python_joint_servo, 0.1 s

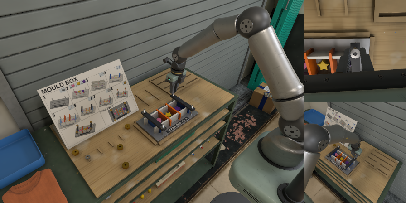R joints -2 37 2 97 -1 41 -1, 606 33 123, 10 1 -99, 9 -100 0, 21. Torso joints 534. Camera -15 710 807, 59 -49 -64, -65 -76 0
arm.servo_j([-0.038, 0.642, 0.027, 1.690, -0.025, 0.707, -0.010])
arm.gripper.move(0.021)
torso.move(0.534)

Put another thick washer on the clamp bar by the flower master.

arm.servo_j([-0.033, 0.658, 0.032, 1.694, -0.020, 0.680, -0.015])
arm.gripper.move(0.000)
